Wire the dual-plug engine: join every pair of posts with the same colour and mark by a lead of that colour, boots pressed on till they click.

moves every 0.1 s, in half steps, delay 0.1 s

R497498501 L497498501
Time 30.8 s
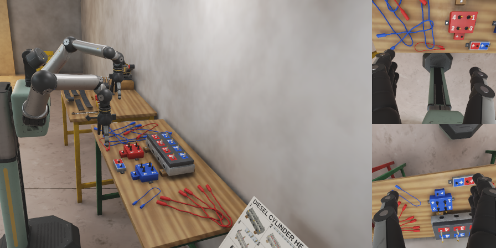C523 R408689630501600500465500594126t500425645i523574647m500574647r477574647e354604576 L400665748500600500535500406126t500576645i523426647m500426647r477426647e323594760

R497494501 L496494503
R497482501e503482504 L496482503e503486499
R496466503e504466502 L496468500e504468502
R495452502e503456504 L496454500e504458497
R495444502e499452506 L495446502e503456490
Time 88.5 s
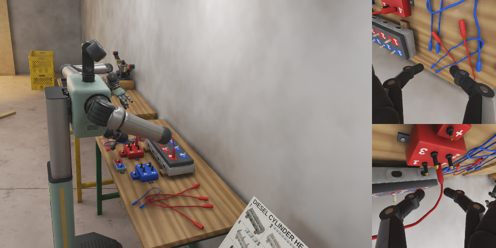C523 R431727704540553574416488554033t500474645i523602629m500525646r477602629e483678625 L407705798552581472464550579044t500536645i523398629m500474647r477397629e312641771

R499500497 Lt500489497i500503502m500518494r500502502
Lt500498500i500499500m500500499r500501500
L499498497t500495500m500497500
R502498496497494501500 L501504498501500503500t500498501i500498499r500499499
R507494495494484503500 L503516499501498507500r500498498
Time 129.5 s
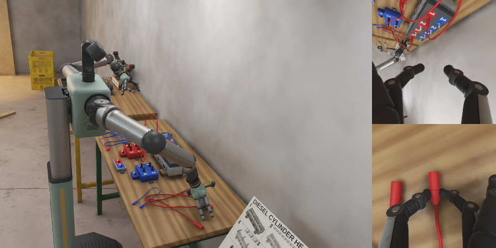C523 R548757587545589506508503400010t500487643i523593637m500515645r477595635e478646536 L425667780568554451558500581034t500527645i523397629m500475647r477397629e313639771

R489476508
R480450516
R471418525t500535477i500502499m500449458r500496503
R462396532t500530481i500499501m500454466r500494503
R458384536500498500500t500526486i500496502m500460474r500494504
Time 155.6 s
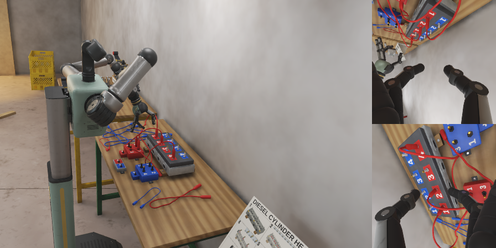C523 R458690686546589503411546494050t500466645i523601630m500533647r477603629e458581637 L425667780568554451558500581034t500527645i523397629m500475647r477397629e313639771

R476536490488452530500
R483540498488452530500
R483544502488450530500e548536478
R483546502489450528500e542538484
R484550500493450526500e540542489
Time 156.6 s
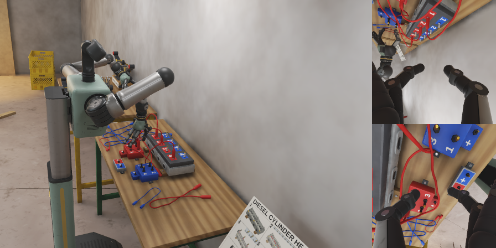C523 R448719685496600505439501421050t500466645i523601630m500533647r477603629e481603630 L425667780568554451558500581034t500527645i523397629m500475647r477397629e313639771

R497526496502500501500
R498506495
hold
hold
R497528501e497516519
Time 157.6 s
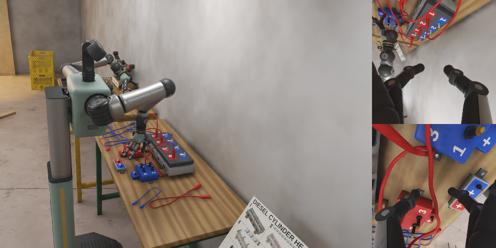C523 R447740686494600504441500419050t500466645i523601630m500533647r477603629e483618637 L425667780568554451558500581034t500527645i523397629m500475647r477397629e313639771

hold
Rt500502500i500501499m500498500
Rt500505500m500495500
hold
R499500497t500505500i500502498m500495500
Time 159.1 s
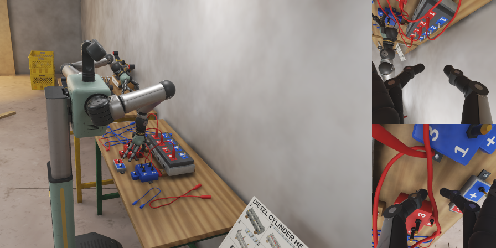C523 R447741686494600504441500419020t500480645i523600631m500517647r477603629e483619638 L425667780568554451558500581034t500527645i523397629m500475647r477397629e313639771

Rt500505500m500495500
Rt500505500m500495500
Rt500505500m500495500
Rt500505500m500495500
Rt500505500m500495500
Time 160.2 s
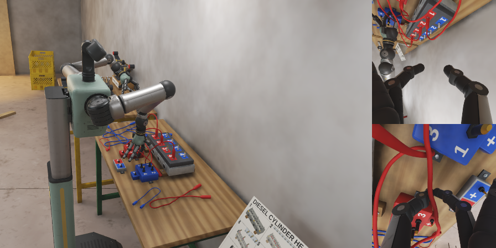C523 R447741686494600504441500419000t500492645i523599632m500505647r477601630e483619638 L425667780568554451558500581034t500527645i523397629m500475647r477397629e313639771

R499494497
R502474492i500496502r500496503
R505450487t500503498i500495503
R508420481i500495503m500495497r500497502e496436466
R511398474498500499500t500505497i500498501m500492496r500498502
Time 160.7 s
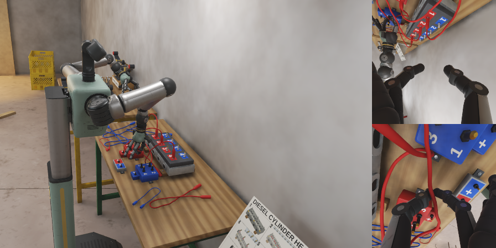C523 R448734684494600505441500419000t500492645i523593637m500505647r477595636e484615635 L425667780568554451558500581034t500527645i523397629m500475647r477397629e313639771

R514388469t500509496i500497502m500487493r500496502
R515388467497500496500t500511495i500496503m500483491r500495504
R522390464496500495500i500495503m500483492
R525392461496500495500i500494504r500493504e476428430
R531398455496502495500i500493504r500498501e473434422
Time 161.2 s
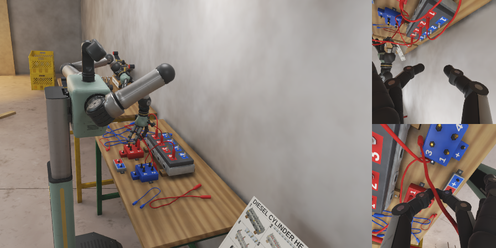C523 R452704676497600503441501419000t500493644i523587640m500505646r477590639e481594618 L425667780568554451558500581034t500527645i523397629m500475647r477397629e313639771

R540404446496504495500i500494503e475444416
R551418439496504498500i500493503r500497501e481460408
R561432433498506499500e485474408
R572454425498510499500r500495503e492490409
R578474422498514499500r500495503e497504417
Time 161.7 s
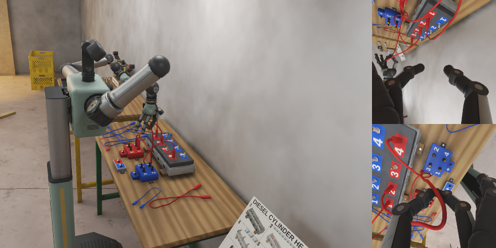C523 R466681660500600501438501422000t500493644i523579644m500505647r477584642e475580592 L425667780568554451558500581034t500527645i523397629m500475647r477397629e313639771

R582492419498516499500i500499501r500495502e500516423
R582506419498516499500r500498501e502522428
R582518419498516499500r500499500e504526437
R577522423501516498500r500498500e505528444
R558520438499514497500r500498501e506524460
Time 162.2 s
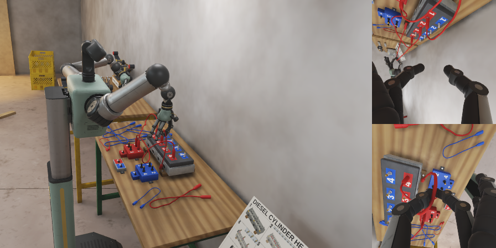C523 R489682639499600501427500432000t500492645i523578645m500504647r477580644e475585570 L425667780568554451558500581034t500527645i523397629m500475647r477397629e313639771

R536514454498510499500e509524475
R518504471e507516488
hold
hold
hold
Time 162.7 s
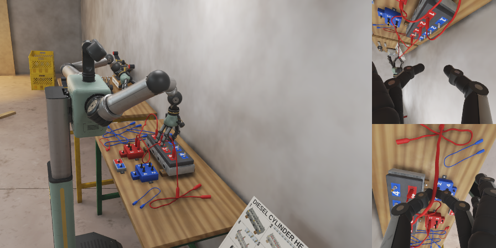C523 R496685632500600500423500436000t500491645i523578645m500503646r477578645e477590563 L425667780568554451558500581034t500527645i523397629m500475647r477397629e313639771

hold
hold
hold
R498498495
hold
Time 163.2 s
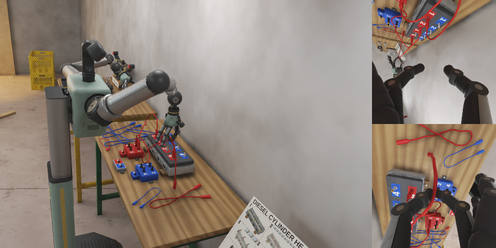C523 R496685632500600500423500436000t500491645i523578645m500503646r477578645e477590563 L425667780568554451558500581034t500527645i523397629m500475647r477397629e313639771

hold
hold
hold
hold
hold
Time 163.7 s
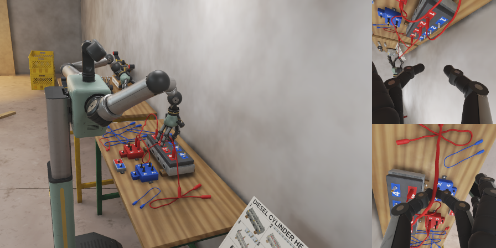C523 R496685632500600500423500436000t500491645i523578645m500503646r477578645e477590563 L425667780568554451558500581034t500527645i523397629m500475647r477397629e313639771

hold
hold
hold
hold
hold
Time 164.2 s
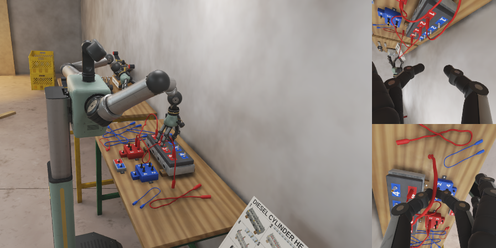C523 R496685632500600500423500436000t500491645i523578645m500503646r477578645e477590563 L425667780568554451558500581034t500527645i523397629m500475647r477397629e313639771

hold
hold
hold
hold
hold
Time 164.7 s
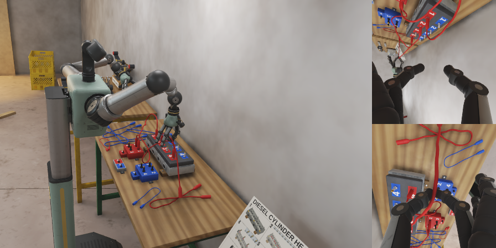C523 R496685632500600500423500436000t500491645i523578645m500503646r477578645e477590563 L425667780568554451558500581034t500527645i523397629m500475647r477397629e313639771

hold
hold
hold
hold
hold
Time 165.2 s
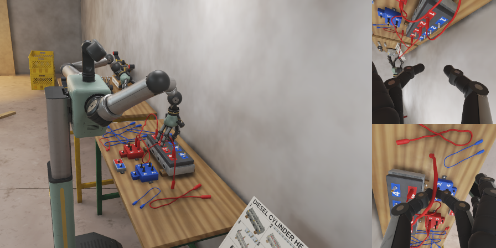C523 R496685632500600500423500436000t500491645i523578645m500503646r477578645e477590563 L425667780568554451558500581034t500527645i523397629m500475647r477397629e313639771

hold
hold
hold
hold
hold
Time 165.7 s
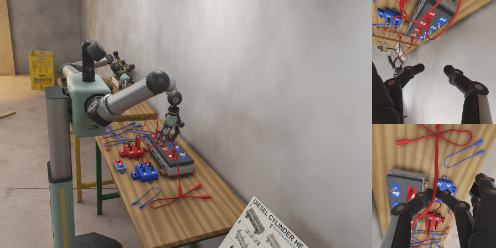C523 R496685632500600500423500436000t500491645i523578645m500503646r477578645e477590563 L425667780568554451558500581034t500527645i523397629m500475647r477397629e313639771

hold
hold
hold
hold
hold
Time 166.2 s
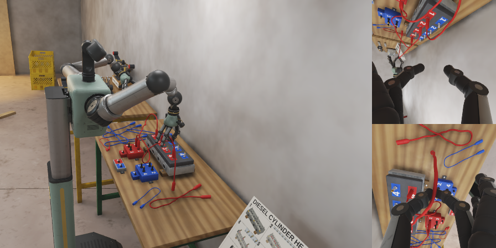C523 R496685632500600500423500436000t500491645i523578645m500503646r477578645e477590563 L425667780568554451558500581034t500527645i523397629m500475647r477397629e313639771

hold
hold
hold
hold
hold
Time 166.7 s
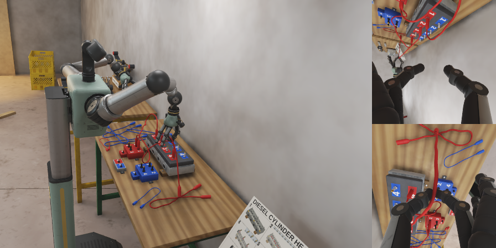C523 R496685632500600500423500436000t500491645i523578645m500503646r477578645e477590563 L425667780568554451558500581034t500527645i523397629m500475647r477397629e313639771

hold
hold
hold
hold
hold
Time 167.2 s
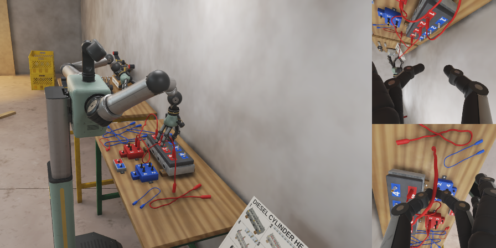C523 R496685632500600500423500436000t500491645i523578645m500503646r477578645e477590563 L425667780568554451558500581034t500527645i523397629m500475647r477397629e313639771

hold
hold
hold
hold
hold
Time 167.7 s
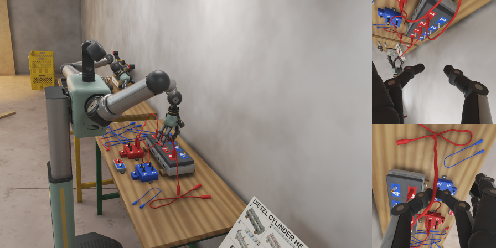C523 R496685632500600500423500436000t500491645i523578645m500503646r477578645e477590563 L425667780568554451558500581034t500527645i523397629m500475647r477397629e313639771

hold
hold
hold
hold
hold
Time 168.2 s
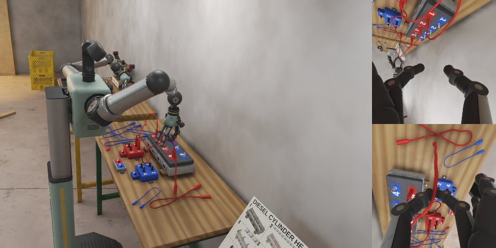C523 R496685632500600500423500436000t500491645i523578645m500503646r477578645e477590563 L425667780568554451558500581034t500527645i523397629m500475647r477397629e313639771

hold
hold
hold
hold
hold
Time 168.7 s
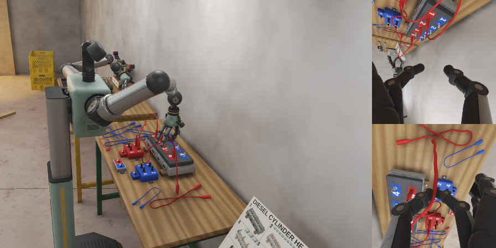C523 R496685632500600500423500436000t500491645i523578645m500503646r477578645e477590563 L425667780568554451558500581034t500527645i523397629m500475647r477397629e313639771

hold
hold
hold
hold
hold
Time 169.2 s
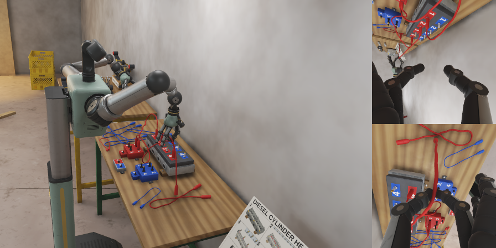C523 R496685632500600500423500436000t500491645i523578645m500503646r477578645e477590563 L425667780568554451558500581034t500527645i523397629m500475647r477397629e313639771

hold
hold
R496526500t500522488i500504498m500471480r500504498
R490554506t500534477i500505497m500456460r500505497e532534517
R488562510t500540468i500503498m500450445r500503498e538544518
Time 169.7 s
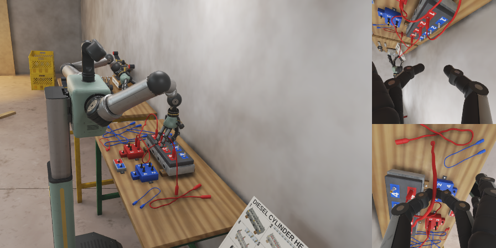C523 R496689632500600500423500436000t500492645i523579645m500503646r477579645e478591564 L425667780568554451558500581034t500527645i523397629m500475647r477397629e313639771

R488558514i500499500m500450444r500499500
R484550517r500497501
R481542519i500498502
R480540521t500537470i500498501r500498501
R480542521e523532528
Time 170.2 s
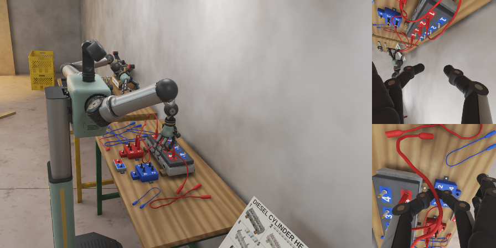C523 R492704637500600500423500436000t500494643i523580644m500504646r477579644e485600570 L425667780568554451558500581034t500527645i523397629m500475647r477397629e313639771

R477548522r500499501e528544528
R476556524
R472564526
R472566526t500536471m500450446
R482540513t500523484i500506497m500462467r500506497
